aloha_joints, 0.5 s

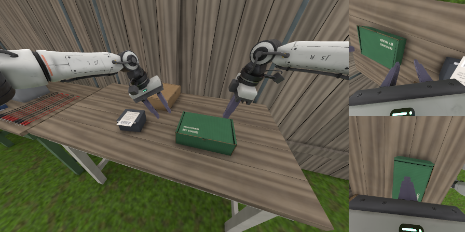R joints 117 38 -115 81 -68 75 -38, 567 -223 154, 14 11 -98, -96 26 -11, 0. L joints 109 23 -114 67 -52 63 44, 601 64 137, 11 -40 -91, -14 90 -42, 51. Torso joints 292. Base. Camera 156 2 473, 78 1 -62, 2 -100 0
[1.899, 0.394, -1.986, 1.172, -0.902, 1.095, 0.766, 0.40, 2.039, 0.665, -2.016, 1.416, -1.189, 1.315, -0.663, 0.00, 0.292, 0.000, 0.000, 0.000]

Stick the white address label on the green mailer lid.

[2.200, 0.771, -2.294, 1.861, -1.438, 0.613, 1.753, 0.31, 2.030, 0.673, -2.019, 1.419, -1.195, 1.308, -0.667, 0.00, 0.292, 0.000, 0.000, 0.000]
